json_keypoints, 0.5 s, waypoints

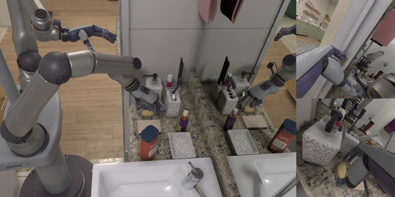R 545 -145 33, 2 -1 -100, 93 -38 2, 73, tips 17 7 137, 27 96 138, 6 96 138, -11 31 88. L 379 42 263, 69 -63 -36, -71 -69 -14, 106, tips 17 12 136, 28 -115 137, 6 -116 138, -18 -116 134. Camera 353 -892 883, 17 68 -71, 98 -20 5
{"right": {"points": [541.9, -144.3, 152.9, 501.7, -127.4, 31.9, 587.5, -162.4, 34.0], "thumb": [16.6, 7.1, 136.8], "index": [26.6, 96.2, 138.1], "middle": [5.5, 96.4, 138.0], "ring": [-10.9, 30.7, 88.0]}, "left": {"points": [296.5, 117.4, 306.0, 334.5, -1.8, 254.1, 423.4, 85.2, 271.4], "thumb": [16.5, 12.1, 135.8], "index": [28.4, -114.9, 137.3], "middle": [5.5, -115.6, 137.8], "ring": [-17.6, -116.1, 133.8]}}

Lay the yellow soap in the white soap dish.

{"right": {"points": [541.7, -144.8, 133.6, 501.4, -127.6, 12.6, 587.4, -163.3, 14.7], "thumb": [16.7, 6.9, 136.8], "index": [26.5, 96.1, 138.1], "middle": [5.5, 96.6, 138.0], "ring": [-10.9, 30.8, 88.0]}, "left": {"points": [296.7, 117.3, 306.1, 334.7, -1.9, 254.1, 423.6, 85.1, 271.5]}}
